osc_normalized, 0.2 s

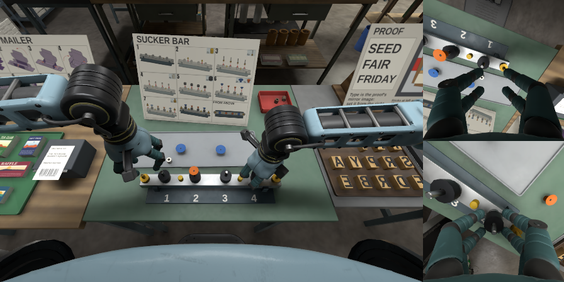R 310 -132 85, 0 0 -100, 59 -81 0, 27, tips 18 -22 131, 19 22 131, -19 22 131, -19 -22 131. L 310 166 164, 0 1 -100, -32 95 0, 32, tips 18 24 131, 19 -24 131, -19 -25 131, -19 24 131. Base. Head 0 57. Camera 123 0 560, 54 0 -84, 0 -100 0

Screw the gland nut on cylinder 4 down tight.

[0.000, 0.000, 0.000, -0.001, 0.003, 0.715, 0.67, -0.003, 0.032, -0.004, 0.000, -0.033, -0.001, 0.000, -0.033, 0.001, 0.000, 0.039, -0.001, 0.000, 0.000, 0.000, 0.000, 0.000, 0.000, 0.42, 0.000, 0.000, 0.000, 0.000, 0.000, 0.000, 0.000, 0.000, 0.000, 0.000, 0.000, 0.000, 0.000, 0.000, 0.000, 0.000, 0.000]
